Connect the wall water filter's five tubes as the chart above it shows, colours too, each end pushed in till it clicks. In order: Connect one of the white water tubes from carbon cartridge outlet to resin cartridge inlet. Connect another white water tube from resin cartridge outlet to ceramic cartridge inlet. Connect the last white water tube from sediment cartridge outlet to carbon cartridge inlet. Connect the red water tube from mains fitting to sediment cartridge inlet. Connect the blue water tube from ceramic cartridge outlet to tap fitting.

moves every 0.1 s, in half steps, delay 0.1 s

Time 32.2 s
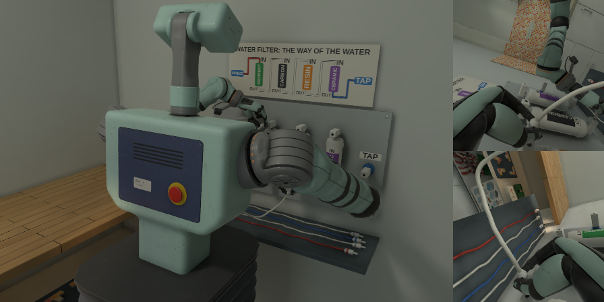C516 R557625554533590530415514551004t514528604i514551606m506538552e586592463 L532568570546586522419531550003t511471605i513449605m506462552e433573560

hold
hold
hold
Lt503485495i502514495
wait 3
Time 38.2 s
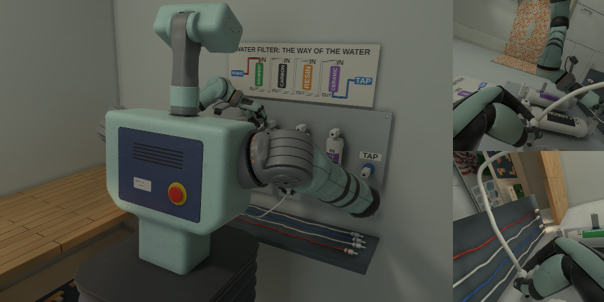C516 R557625554533590530415514551004t514528604i513551605m506538552e586592463 L532568570546586522419531550003t512471605i513448605m506462552e433573560

Rt500514495
hold
hold
hold
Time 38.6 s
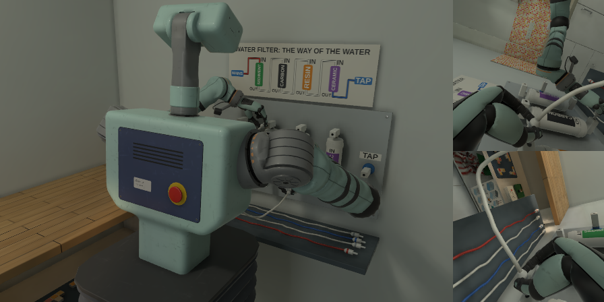C516 R557625554533590530415514551003t513528604i513551605m506538552e586592463 L532568570546586522419531550003t512471605i513448605m506462552e433573560

hold
hold
hold
hold
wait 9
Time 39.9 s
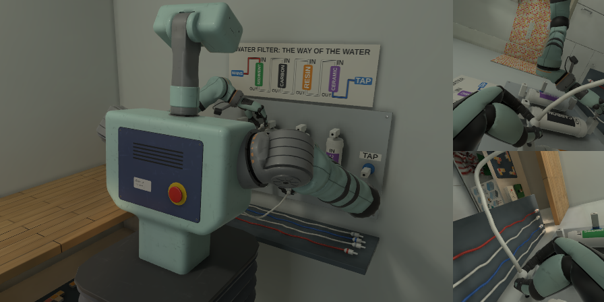C516 R557625554533590530415514551003t513528604i513551605m506538552e586592463 L532568570546586522419531550003t512471605i513448605m506462552e433573560

hold
hold
hold
hold
Lt502485495
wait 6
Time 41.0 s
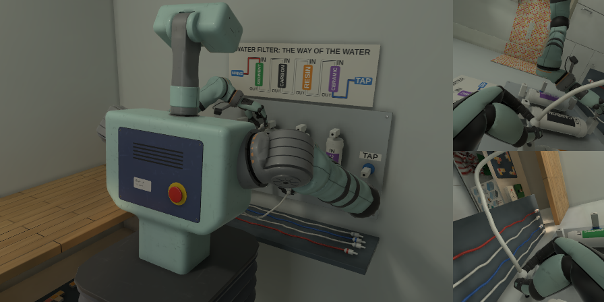C516 R557625554533590530415514551003t513528604i513551605m506538552e586592463 L532568570546586522419531550003t512471605i513448605m506462552e433573560

hold
hold
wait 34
Lt501485495
hold
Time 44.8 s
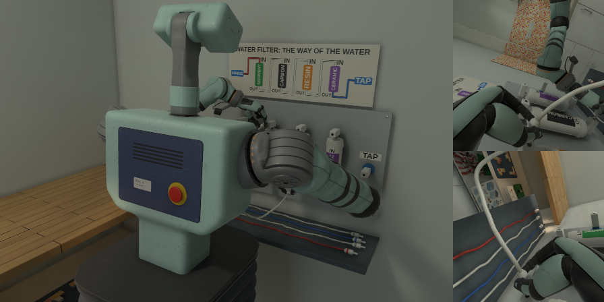C516 R557625554533590530415514551003t513528604i513551605m506538552e586592463 L532568570546586522419531550003t512471605i513448605m506462552e433573560

hold
hold
hold
hold
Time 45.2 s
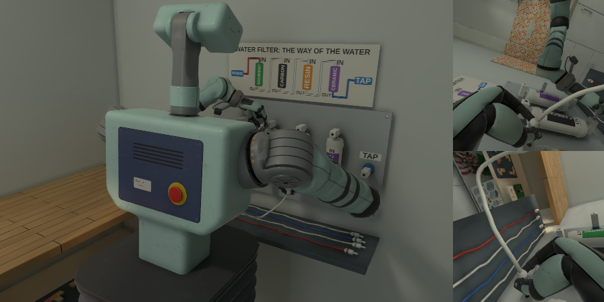C516 R557625554533590530415514551003t513528604i513551605m506538552e586592463 L532568570546586522419531550003t511471605i513448605m506462552e433573560

hold
hold
hold
hold
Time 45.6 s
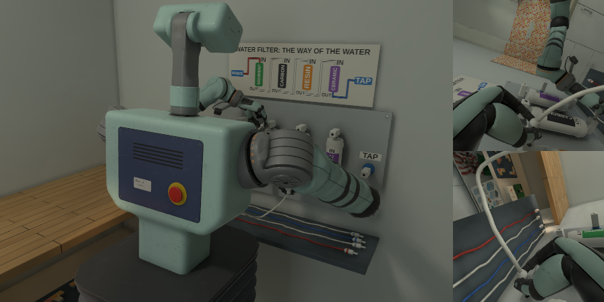C516 R557625554533590530415514551003t513528604i513551605m506538552e586592463 L532568570546586522419531550003t511471605i513448605m506462552e433573560

hold
hold
hold
Lt504485495
hold
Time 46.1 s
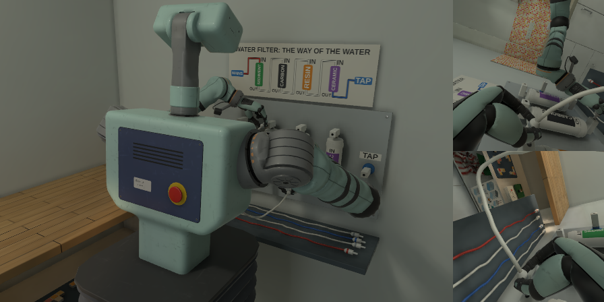C516 R557625554533590530415514551003t513528604i513551605m506538552e586592463 L532568570546586522419531550003t510471605i513448605m506462552e433573560

hold
hold
hold
hold
hold
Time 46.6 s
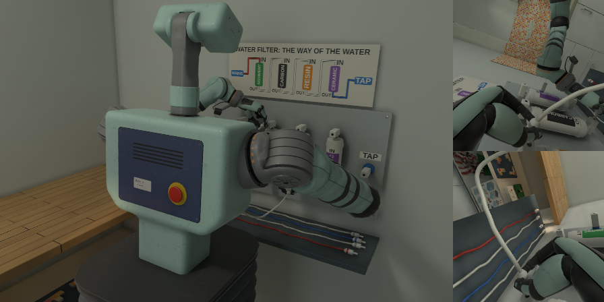C516 R557625554533590530415514551003t513528604i513551605m506538552e586592463 L532568570546586522419531550003t511471605i513448605m506462552e433573560

hold
hold
hold
hold
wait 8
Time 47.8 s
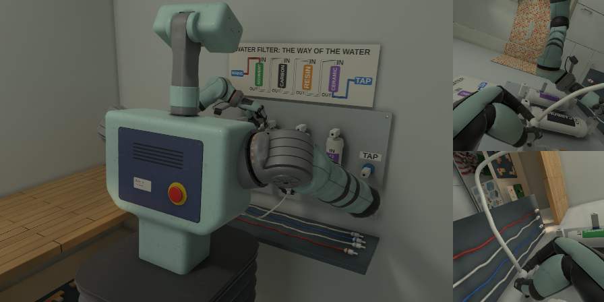C516 R557625554533590530415514551003t513528604i513551605m506538552e586592463 L532568570546586522419531550003t512471605i513448605m506462552e433573560

hold
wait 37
R502498499 L501498502495500503500
R503496501 L501498506491502505500
R503496501500498500500 L501498506491502505500
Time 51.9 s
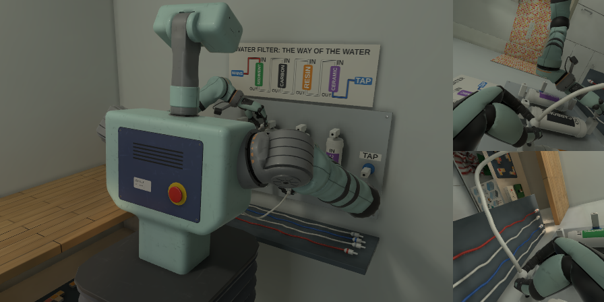C516 R558625555533590530415514551003t513528604i513551605m506538552e586592463 L532568570545587519419531549003t512471605i513448605m506462552e434572560

R503496501 L500498504491502505500
L501498502490502506500
R502496499500498500500 L501498502490502506500
R502498499 L502496503491502505500
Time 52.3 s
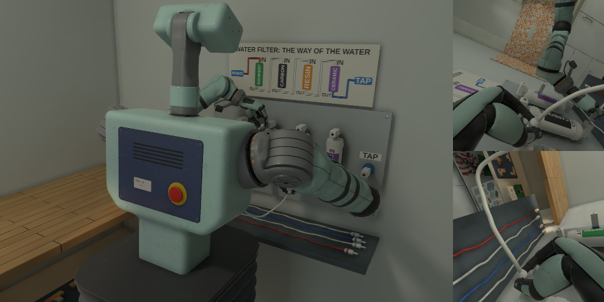C516 R558625555532590530415514550003t513528604i513551605m506538552e586591464 L532568571542590513418531548003t512471605i513448605m506462552e436571560

R502498499 L502496503494502506500
hold
R500496500
Rt501516494i503485495
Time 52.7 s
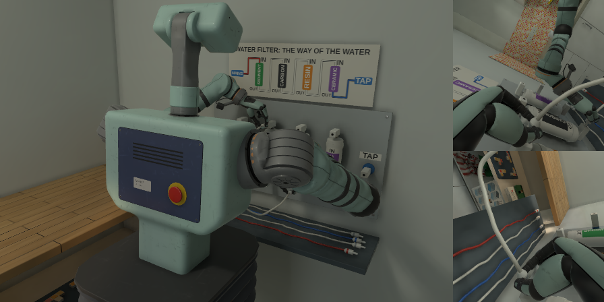C516 R559625555532590530414514549003t513528604i513551605m506538552e586591464 L533568572539592508418531548003t512471605i513448605m506462552e438569560

Rt501518493i503482494
Rt502521491i504480491
Rt502524489i504476489
Rt502526488i505474487
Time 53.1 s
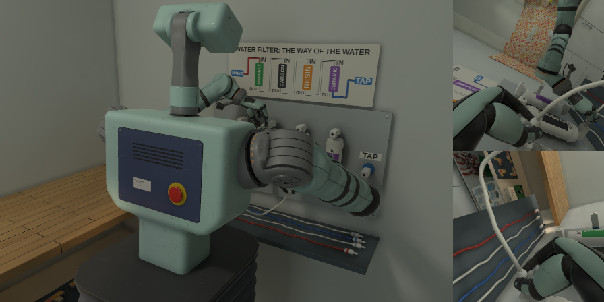C516 R558625555532590530414514550003t513529604i513551606m506538552e586591464 L533568572539592508418531548003t512471605i513448605m506462552e438569560

Rt503528486i506472486 L501498497
hold
Ri505472485
hold
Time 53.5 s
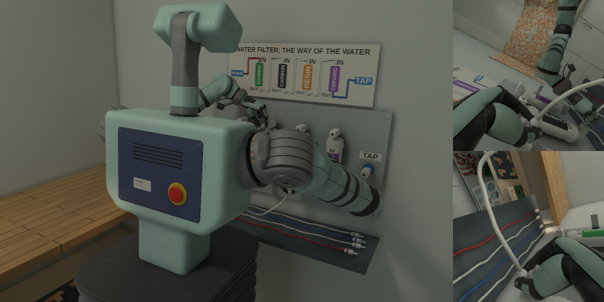C516 R559625555532590530414514549002t513529604i513551606m506538552e586591464 L533568572539592508418531548003t513471605i513448605m506462552e438569560

hold
hold
hold
hold
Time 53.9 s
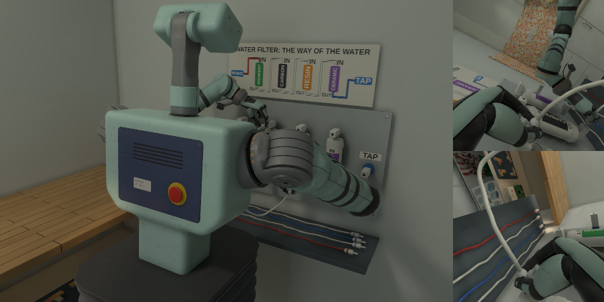C516 R559625555532590530414514550002t513529604i514551606m506538552e586591464 L533568572539592508418531548003t513471605i513448605m506462552e438569560

hold
hold
hold
hold
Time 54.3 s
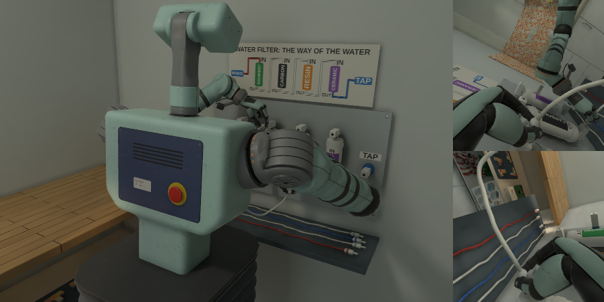C516 R559625555532590530414514550002t513529604i514551606m506538552e586591464 L533568572539592508418531548003t513471605i513448605m506462552e438569560

hold
hold
hold
hold
hold
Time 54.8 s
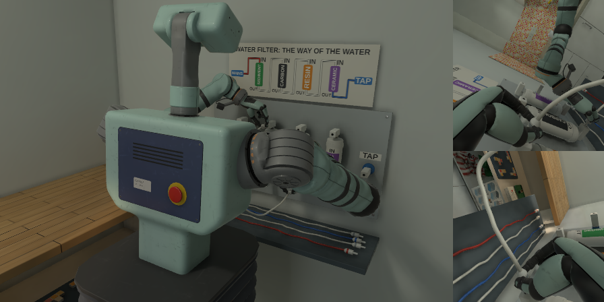C516 R559625555532590530414514550002t513529604i514551606m506538552e586591464 L533568572539592508418531548003t513471605i513448605m506462552e438569560

hold
hold
hold
hold
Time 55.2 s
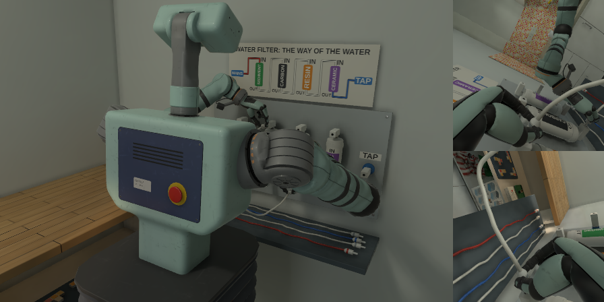C516 R559625555532590530414514550002t513529604i514551606m506538552e586591464 L533568572539592508418531548003t513471605i513448605m506462552e438569560

hold
hold
hold
hold
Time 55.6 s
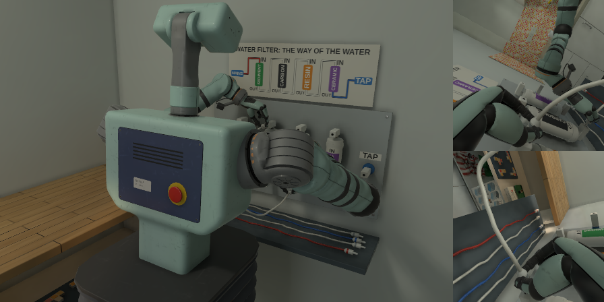C516 R559625555532590530414514550002t513529604i514551606m506538552e586591464 L533568572539592508418531548003t513471605i513448605m506462552e438569560

Lt500484495
hold
hold
Rt502525488i504474487
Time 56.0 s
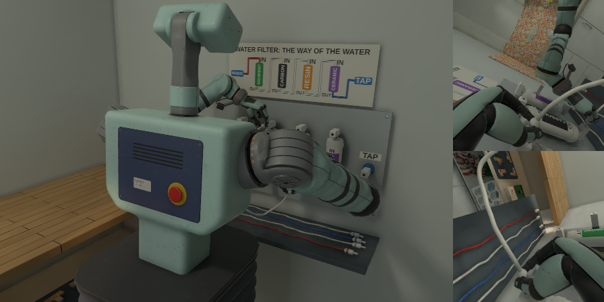C516 R559625555532590530414514550002t513529604i514551606m506538552e586591464 L533568572539592508418531548002t511470605i513449605m506462552e438569560

Rt502520492i503479491
Rt502523490i503477489
Rt502520492i503479491
Rt501513495i501486495
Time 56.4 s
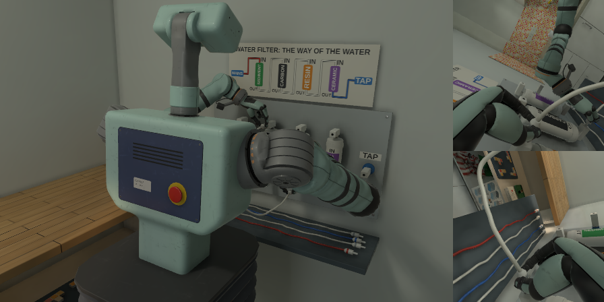C516 R559625555532590530414514550002t513529604i515551606m506538552e586591464 L533568572539592508418531548001t511469605i513450605m506462552e438569560

Lt503487495
Rt502516494i503484494
Rt502516494
Rt501513495i501487495
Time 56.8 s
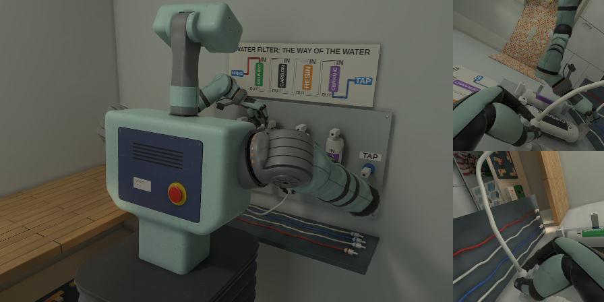C516 R559625555532590530414514550003t513529604i514551606m506538552e586591464 L533568572539592508418531548002t511470605i513449605m506462552e438569560

hold
Rt502514495i501486495
Rt502517494i502483494
Rt502519492i503481492
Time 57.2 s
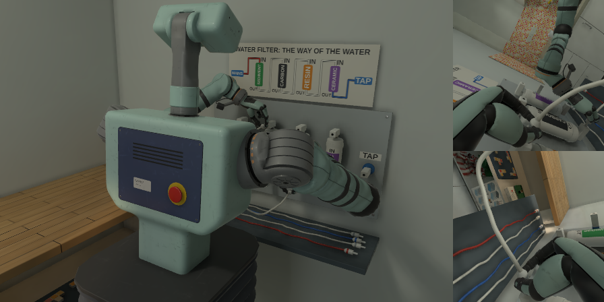C516 R558625555532590530414514549003t513529604i513552606m506538552e586591464 L533568572539592508418531548003t511471605i513449605m506462552e438569560

Rt502522491i504478490
Rt503524489i505475488
Rt503527487i505473486
Rt503523490i504477490
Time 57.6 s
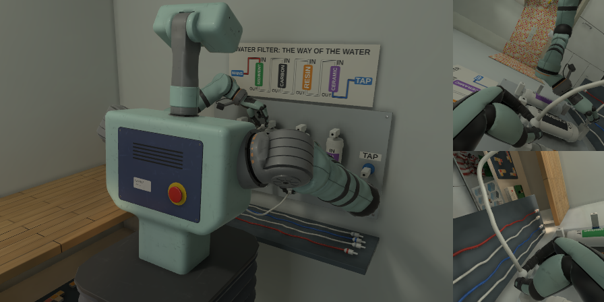C516 R559625555532590530414514550002t513529604i514551605m506538552e586591464 L533568572539592508418531548003t512472605i513449605m506462552e438569560

Rt502519492i503480492
Rt502513495i502486495
Rt502516494i503484494
Rt501514495i502485495
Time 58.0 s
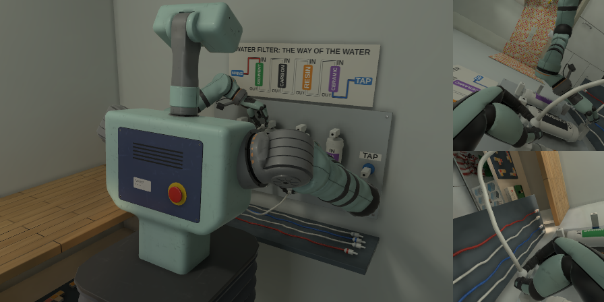C516 R559625555532590530414514549003t514529604i513552606m506538552e586591464 L533568572539592508418531548003t512472605i513449605m506462552e438569560

Rt501513496i502486495
Rt501514495i502485494
Rt501517494i503482493
Rt501513495i502486495
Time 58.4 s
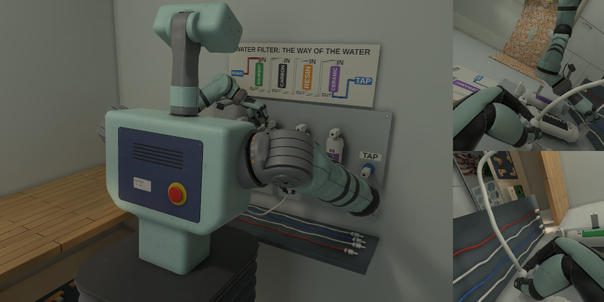C516 R559625555532590530414514549003t513529604i513551605m506538552e586591464 L533568572539592508418531548003t512472605i513449605m506462552e438569560

Rt502515495i503485495
Rt502518493i503482493
Rt502521491i504479491
Rt501513495i502486495
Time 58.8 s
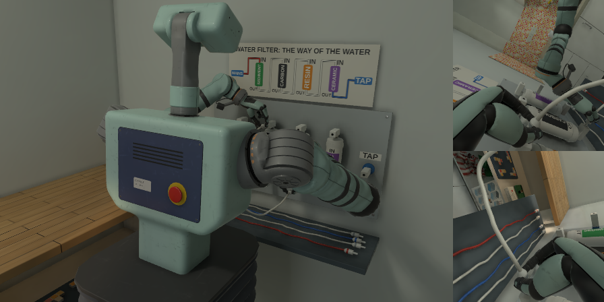C516 R559625555532590530414514549003t514529604i513551605m506538552e586591464 L533568572539592508418531548003t512472605i513449605m506462552e438569560

Rt501516494i503483494
Rt501513495i503485495
Rt501514495
hold
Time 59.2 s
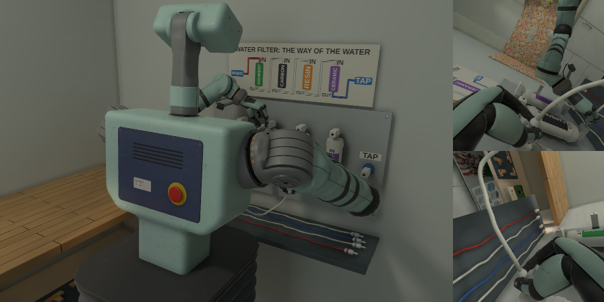C516 R559625555532590530414514550003t514529604i514552606m506538552e586591464 L533568572539592508418531548003t512472605i513449605m506462552e438569560

Rt500513496i501486495
Ri501486495
hold
Rt501516494i503483494
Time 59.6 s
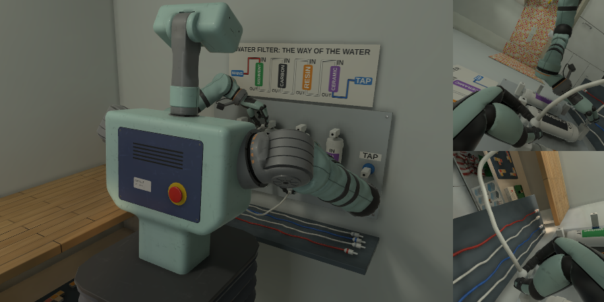C516 R559625555532590530414514550003t513529604i513552606m506538552e586591464 L533568572539592508418531548003t512472605i513449605m506462552e438569560

Rt502519492i504480492
Rt502522490i504477490
Rt502521491i502478490
Rt503512496i497485495
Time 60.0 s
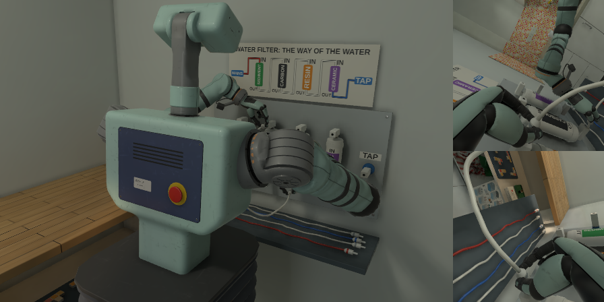C516 R559625556532590530414514550002t511530603i517551606m506538552e586591464 L533568572539592508418531548003t512472605i513449605m506462552e438569560

Ri499486494
Rt506512496i500486495
Rt505513495i501485494
Rt503513495i501486495
